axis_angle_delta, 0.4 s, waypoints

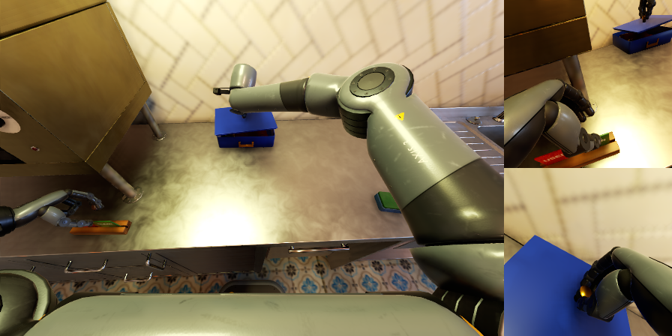R 764 34 1053, 9 -1 -100, 99 -5 9, 14, tips 16 31 123, 25 63 125, 6 60 124, -13 56 121. L 321 455 1012, 3 -41 -91, -100 -6 0, 30, tips 17 -23 124, 26 -70 124, 6 -70 124, -13 -40 67. Base. Head 0 52. Camera 127 0 1465, 62 0 -78, 0 -100 0

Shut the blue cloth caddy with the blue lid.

right position: 2.4 -1.0 -1.9; rotation: -0.09 -0.11 -0.99 3.7; gripper: 0.0; thumb: 0.5 3.0 -1.2; index: -0.2 -2.0 -0.7; middle: 0.0 -0.9 -0.4; ring: 0.0 -0.1 0.0
left position: 0.0 0.0 0.1; rotation: -0.91 -0.30 -0.30 0.1; thumb: 0.0 0.0 0.0; index: 0.0 0.0 0.0; ring: 0.0 0.0 0.0
base: 0.0 0.0 0.0
